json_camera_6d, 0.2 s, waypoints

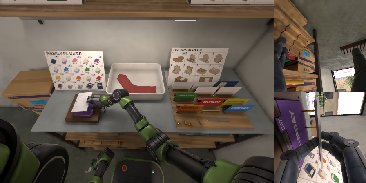R -319 63 736, -100 1 6, -5 -58 -81, 0, tips 0 -8 144, 12 7 146, -12 6 146. L -351 573 898, -48 41 77, -52 57 -63, 126, tips 0 75 145, 12 -74 147, -12 -74 147. Base. Head 6 53. Camera 1522, 0 -61 -80
{"right": {"position": [-0.319, 0.063, 0.736], "rotation": [-0.028, 0.813, -0.582, -0.049, -0.582, -0.812], "gripper": 0.000, "thumb": [0.000, -0.008, 0.144], "index": [0.012, 0.007, 0.146], "middle": [-0.012, 0.006, 0.146]}, "left": {"position": [-0.351, 0.573, 0.898], "rotation": [0.705, 0.706, 0.060, -0.520, 0.574, -0.633], "gripper": 0.126, "thumb": [0.000, 0.075, 0.145], "index": [0.012, -0.074, 0.147], "middle": [-0.012, -0.074, 0.147]}, "base": [0.000, 0.000, 0.000], "head": [0.099, 0.919]}

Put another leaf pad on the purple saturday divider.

{"right": {"position": [-0.320, 0.072, 0.748], "rotation": [-0.026, 0.818, -0.574, -0.094, -0.574, -0.813], "gripper": 0.000, "thumb": [0.000, 0.012, 0.134], "index": [0.012, -0.011, 0.136], "middle": [-0.012, -0.014, 0.135]}, "left": {"position": [-0.351, 0.572, 0.899], "rotation": [0.705, 0.706, 0.061, -0.520, 0.574, -0.633], "gripper": 0.126, "thumb": [0.000, 0.075, 0.145], "index": [0.012, -0.074, 0.147], "middle": [-0.012, -0.074, 0.147]}, "base": [0.000, 0.000, 0.000], "head": [0.097, 0.919]}
